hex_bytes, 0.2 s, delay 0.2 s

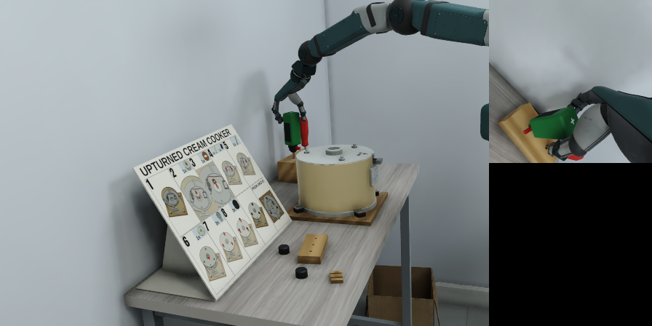R 129 293 1676, 19 96 21, -86 6 51, 69, tips 18 5 125, 23 89 126, 7 88 125. Base. Camera 499, -2 25 97, 100 10 0

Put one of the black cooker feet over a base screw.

7E37FC7A18008008004B5800800800800800800800800800800800800
